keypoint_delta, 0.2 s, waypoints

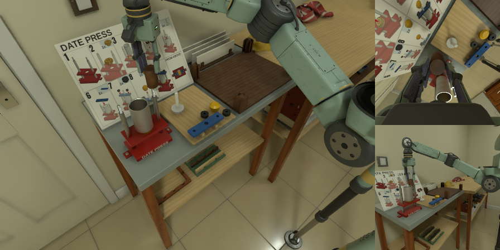R -131 367 583, 0 100 0, 95 0 -32, 37. Base. Camera 575, -3 74 67, 100 4 0

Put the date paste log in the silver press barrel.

R480467463502499498494500502 B500500500
